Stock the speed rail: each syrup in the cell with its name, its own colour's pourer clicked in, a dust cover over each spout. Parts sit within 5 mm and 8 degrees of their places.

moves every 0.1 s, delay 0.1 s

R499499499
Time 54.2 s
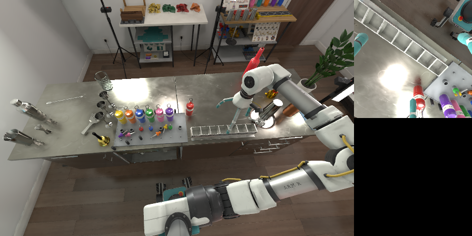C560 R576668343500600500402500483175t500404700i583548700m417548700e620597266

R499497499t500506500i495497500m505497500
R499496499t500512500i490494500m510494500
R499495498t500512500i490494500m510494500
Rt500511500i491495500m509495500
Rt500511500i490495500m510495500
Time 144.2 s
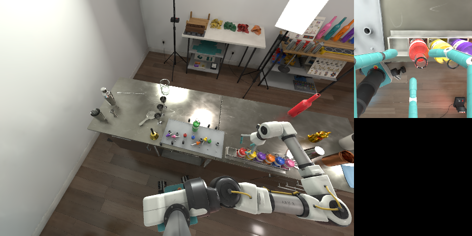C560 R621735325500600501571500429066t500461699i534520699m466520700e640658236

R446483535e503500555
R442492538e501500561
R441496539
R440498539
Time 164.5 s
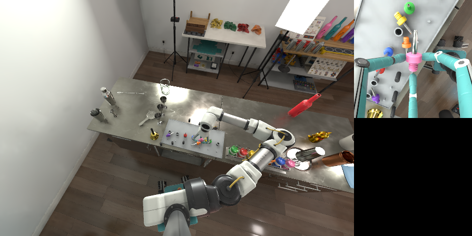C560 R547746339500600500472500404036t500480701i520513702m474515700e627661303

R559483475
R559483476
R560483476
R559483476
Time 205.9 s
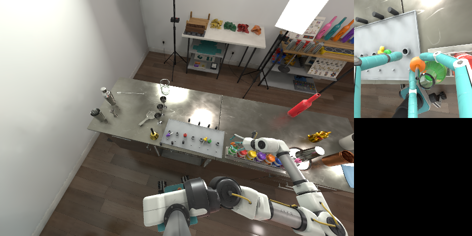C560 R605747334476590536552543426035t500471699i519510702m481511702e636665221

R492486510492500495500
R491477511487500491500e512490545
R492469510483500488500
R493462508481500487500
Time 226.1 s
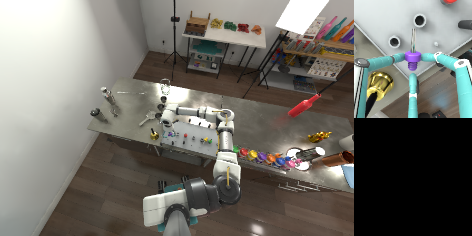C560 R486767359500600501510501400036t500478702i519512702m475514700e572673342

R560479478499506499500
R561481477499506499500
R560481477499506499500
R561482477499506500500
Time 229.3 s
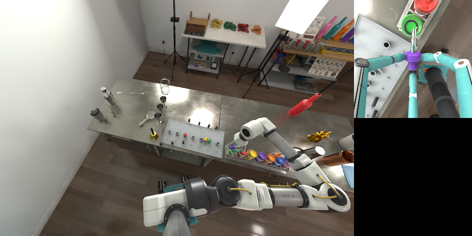C560 R595733321500600500474500404036t500478702i519512702m475514700e642654246

R498507501500500502500
R498515503499500506500
R500522503497500510500
R504523502496500515500
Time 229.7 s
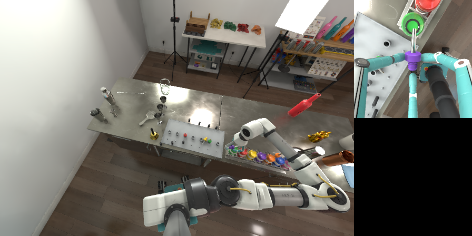C560 R595736322496600499474498404036t500478702i519512702m475514700e642654246

R510522502496500518500
R516520503496500521500
R518516503496500519500
R517512503496500516500
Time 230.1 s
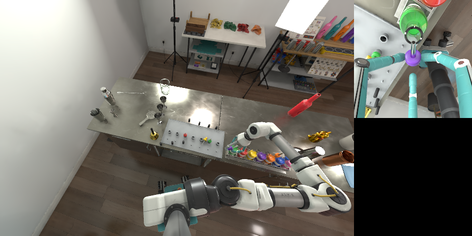C560 R597744323475597493476487404036t500478702i519512702m475514700e642654245

R511507502498500510500
Re499516499
R497498499e499515497
R493494498501500497500e499514496
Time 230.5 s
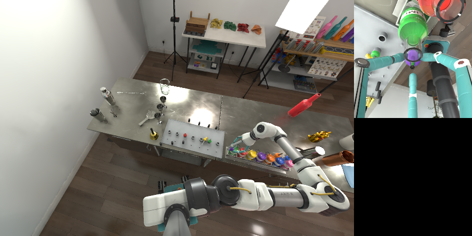C560 R600746323464593491477482404036t500478702i519512702m475514700e641655245

R489486497502500492500
R487478497503500487500
R487468497504500483500
R489460497505500480500
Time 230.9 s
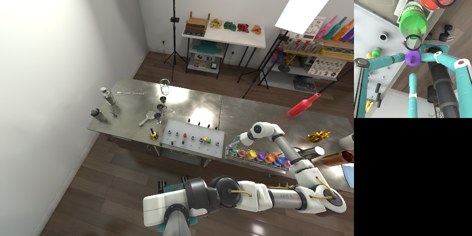C560 R597743323473596493476486404036t500478702i519512702m475514700e641659243

R492458497505500479500
R496462497505500481500
R507472496504500486500
R521482495e499501486
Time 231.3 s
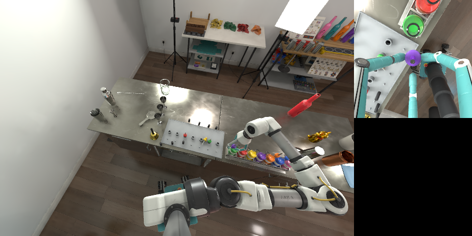C560 R597730322496600499474498403036t500478702i519512702m475514700e641657244

R539491492e497503472
R553497489e495504465
R563499487e494503463
R567500486e494501466
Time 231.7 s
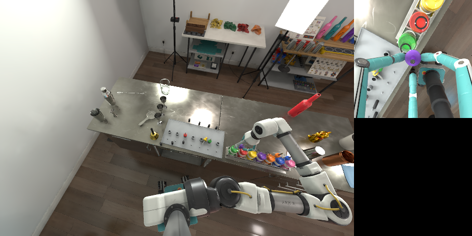C560 R611726320500600500474500403036t500478702i519512702m475514700e641657237

R569500486e493501472
R569500487e495499477
R568500487e496499484
R565501487e496500489
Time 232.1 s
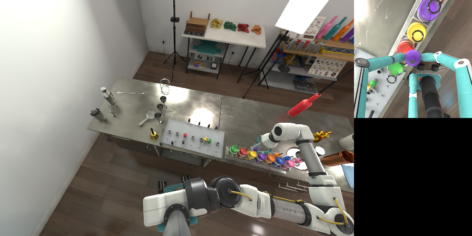C560 R634727316499600500474500403036t500478702i519512702m475514700e639657227

R556500489e498502493
R544500491
R526499495
R512499497
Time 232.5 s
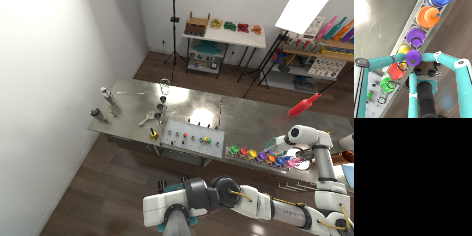C560 R653728312499600500474500403036t500478702i519512702m475514700e637657224

hold
hold
hold
R498501500501500495500
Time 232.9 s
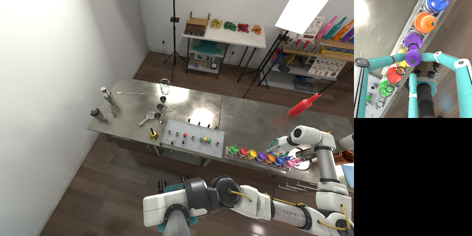C560 R655727312500600500474500403036t500478702i519512702m475514700e637657224

R497503500502500491500
R496506499504500486500
R495508499505500483500
R496508498505500484500e496502486
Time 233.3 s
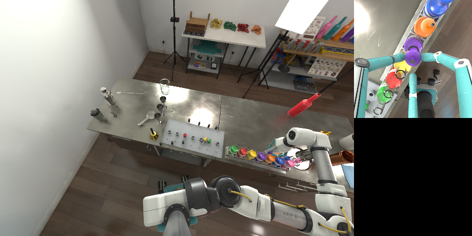C560 R655729312511599503474506404036t500478702i519512702m475514700e636656221

R496506499505500487500
R498505500503500492500
R498505500
R499505500
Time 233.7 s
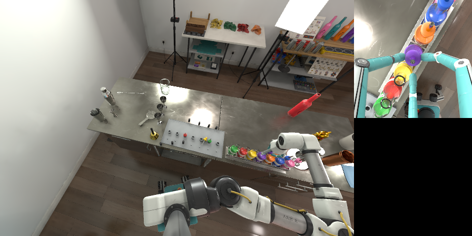C560 R656731312525597508476514404036t500478702i519512702m475514700e635656217

R498505500
R499505500
R499506500
R499510500
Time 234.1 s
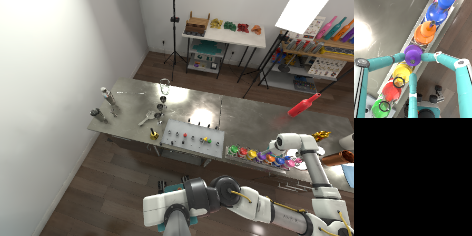C560 R656734312525597508476514404036t500478702i519512702m475514700e635656217

R498512500
R498509500
R498504500
hold
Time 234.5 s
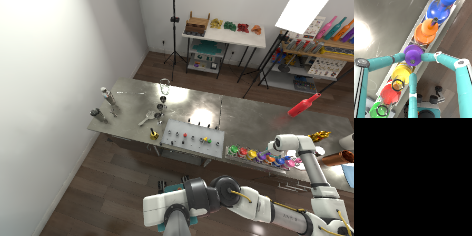C560 R655737312525597508476514404036t500478702i519512702m475514700e635657217

hold
hold
R499499500t500502499i498497499
Rt500501500i499499500
R501498501499500503500t500499500i501500500
